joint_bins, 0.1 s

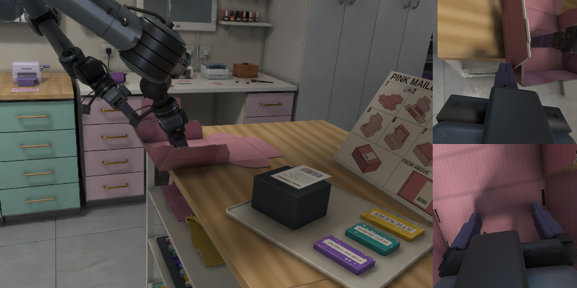R joints 56 18 -87 90 -70 -50 150, 463 -32 879, 35 1 -94, 1 -100 0, 93. L joints 21 60 -80 126 14 -44 72, 377 138 920, 64 -34 -69, -22 -94 27, 0. Torso joints 531. Base. Camera 162 -1034 1276, 35 87 -33, 93 -36 6

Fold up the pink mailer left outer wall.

128 128 128 128 128 128 128 254 133 126 132 131 110 122 143 14 128 128 128 128
